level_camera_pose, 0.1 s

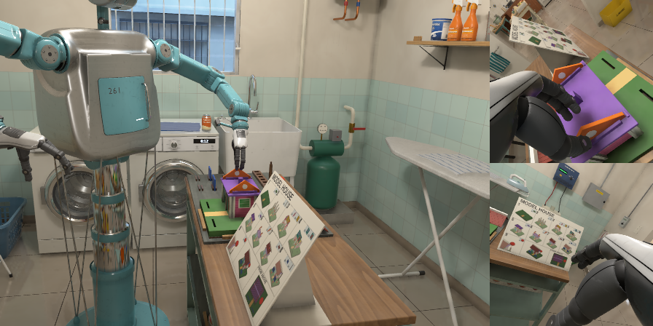R -467 320 985, 33 92 21, 94 -30 -18, 96, tips 15 -12 123, 21 106 124, 4 106 125. L -11 458 1585, -2 100 3, -22 -4 98, 34, tips 15 -22 124, 24 -72 126, 6 -71 125. Base. Camera 1450, 1 27 96, 100 -4 0
R383580496533592521594470482096t500500500i500500500m500500500 L497614646498600503478496598034t500500500i500500500m500500500 B500500500

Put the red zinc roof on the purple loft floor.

L500610645498600503470496595038t500502500i500498500m500499500
